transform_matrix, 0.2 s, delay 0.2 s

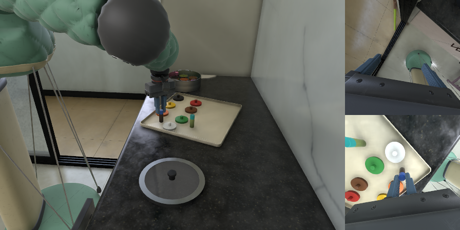R 565 -190 58, 0 0 -100, -96 -29 0, 16. L 456 451 242, 0 0 -100, 0 -100 0, 110. Base. Camera 393 -1066 515, 22 85 -47, 97 -24 0
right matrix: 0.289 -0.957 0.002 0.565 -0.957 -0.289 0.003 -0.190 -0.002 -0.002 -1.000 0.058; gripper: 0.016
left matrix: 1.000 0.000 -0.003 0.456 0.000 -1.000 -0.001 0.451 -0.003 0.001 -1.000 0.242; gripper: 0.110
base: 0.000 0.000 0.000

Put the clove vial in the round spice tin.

right matrix: 0.244 -0.970 0.001 0.572 -0.970 -0.244 0.002 -0.174 -0.002 -0.002 -1.000 0.092; gripper: 0.009
left matrix: 1.000 0.000 -0.004 0.456 0.000 -1.000 0.000 0.451 -0.004 0.000 -1.000 0.242
